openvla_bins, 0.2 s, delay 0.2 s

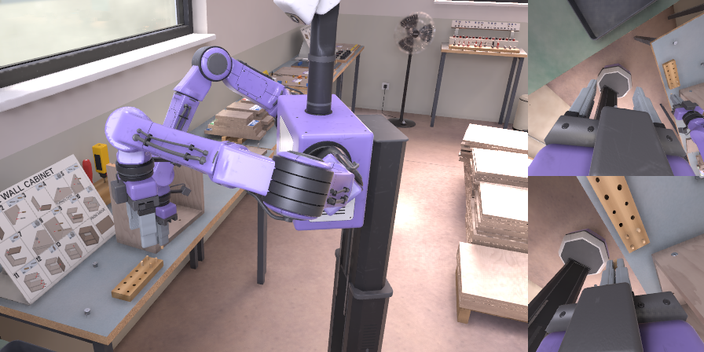R -297 184 1359, -2 91 42, -78 -28 56, 6. L -241 109 926, -1 91 42, -52 -36 77, 67. Base. Camera 1663, 1 -91 -42

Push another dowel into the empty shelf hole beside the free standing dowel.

138 123 148 127 174 149 0 128 128 128 128 128 128 182 128 128 128
